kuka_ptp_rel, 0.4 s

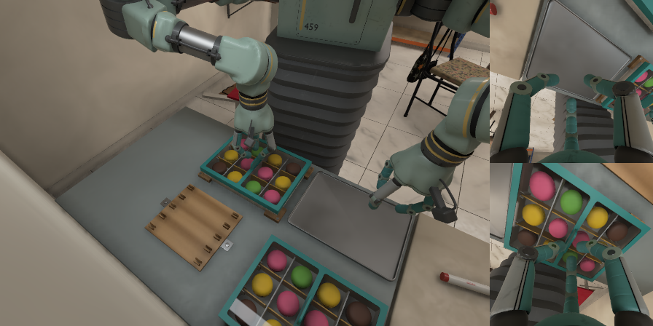R joints 92 29 -105 123 -123 90 -9, 387 -85 90, 0 3 -100, -23 -97 -3, 21, tips 0 -19 147, 15 9 146, -15 9 146. L joints 85 53 -90 116 -119 98 -10, 435 224 119, -3 -13 -99, 74 -67 7, 45, tips 0 30 147, 26 -15 146, -27 -15 147. Torso joints 463. Base. Camera 801 77 553, -60 -28 -75, -40 92 -2

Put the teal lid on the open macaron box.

R: PTP_REL {A1 7.61, A2 11.60, A3 0.77, A4 7.24, A5 6.07, A6 2.45, A7 -6.62}
R: GRIP(21.8)
R: SET_index({index_x 0.3, index_y -0.7, index_z 0.9})
R: SET_middle({middle_x 0.2, middle_y -0.5, middle_z 0.9})
L: PTP_REL {A1 -0.09, A2 -0.07, A3 -0.03, A4 0.00, A5 -0.09, A6 -0.06, A7 0.10}
L: GRIP(45.0)
SET_torso({t1 0.9})
